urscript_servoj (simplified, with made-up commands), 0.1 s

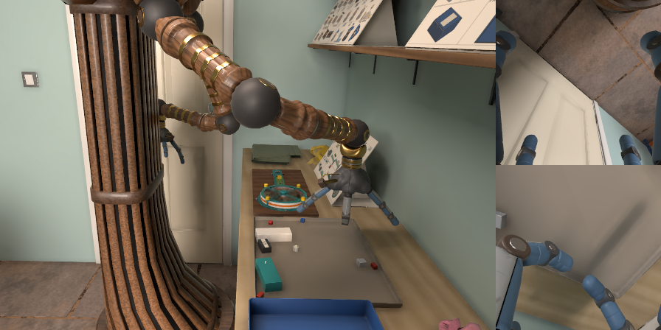R joints 55 67 -108 95 65 -75 -27, 650 -290 77, 1 0 -100, 28 96 0, 25, tips 0 -22 163, 145 0 158, 0 22 163, -145 0 158. L joints 15 27 131 118 -20 -100 -63, -117 518 1, 0 0 -100, 0 -100 0, 195, tips 0 110 179, 110 0 179, 0 -110 179, -110 0 179. Torso joints 509. Base. Camera 337 -1375 611, 0 95 -31, 100 1 2
right: servoj([0.9554, 1.1767, -1.8853, 1.6535, 1.1270, -1.3114, -0.4629])
right: rq_move(222)
right: set_thumb([0.000, -0.022, 0.163])
right: set_index([0.145, 0.000, 0.158])
right: set_middle([0.000, 0.022, 0.163])
right: set_ring([-0.145, 0.000, 0.158])
left: servoj([0.2699, 0.4646, 2.2836, 2.0610, -0.3512, -1.7384, -1.1010])
left: rq_move(0)
left: set_thumb([0.000, 0.110, 0.179])
left: set_index([0.110, 0.000, 0.179])
left: set_middle([0.000, -0.110, 0.179])
left: set_ring([-0.110, 0.000, 0.179])
set_torso([0.509])
set_base([0.000, 0.000, 0.0000])

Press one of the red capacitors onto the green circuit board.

right: servoj([0.9901, 1.2029, -1.8841, 1.5854, 1.1730, -1.2794, -0.6925])
right: set_thumb([0.000, -0.023, 0.163])
right: set_index([0.146, 0.000, 0.158])
right: set_middle([0.000, 0.023, 0.163])
right: set_ring([-0.146, 0.000, 0.157])
set_base([0.000, 0.000, 0.0002])
